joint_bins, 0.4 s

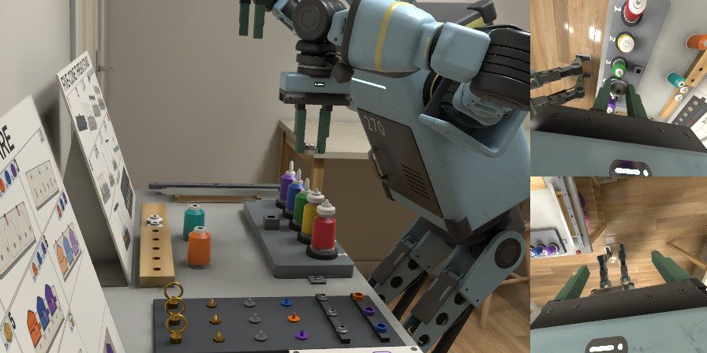R joints 160 34 -90 100 -52 105 -109, 406 -148 336, 0 0 -100, 0 -100 0, 110. L joints 146 64 -100 118 -72 98 -42, 422 311 169, 0 0 -100, 99 -12 0, 27. Torso joints 382. Base. Camera 821 1285 383, -30 -92 -25, -95 30 7

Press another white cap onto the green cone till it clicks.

128 128 128 128 128 128 128 255 123 132 116 134 117 114 127 36 128 128 128 128
